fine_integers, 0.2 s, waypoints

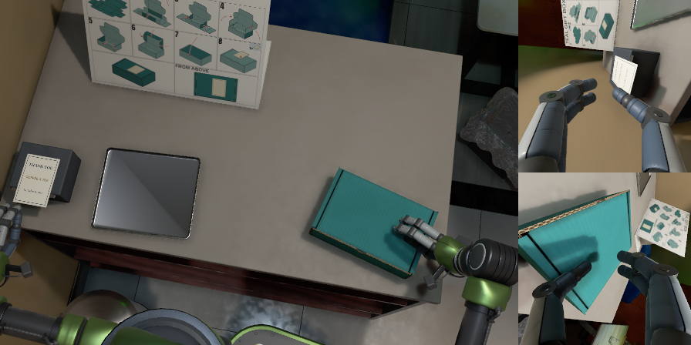R 478 -80 108, 28 76 -58, 19 55 81, 36, tips 0 -27 145, 12 26 146, -12 26 146. L 233 708 142, 96 16 -24, -23 -4 -97, 22, tips 0 20 146, 12 -19 147, -12 -19 147. Base. Camera 134 137 1365, 28 9 -96, 33 -94 0
47850,-8042,10801,4594,26144,13455,3617,0,-2741,14545,1152,2588,14623,-1152,2584,14635,23310,70810,14158,-14653,12477,-9795,2205,0,1994,14556,1152,-1907,14697,-1151,-1934,14698,0,0,0

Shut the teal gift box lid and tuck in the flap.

47842,-7978,11255,4638,26150,13538,4642,0,-3744,14662,1152,2598,14617,-1151,2743,14672,23696,71006,11116,-14703,12495,-9783,2213,0,2001,14557,1152,-1896,14702,-1151,-1923,14703,2,19,7
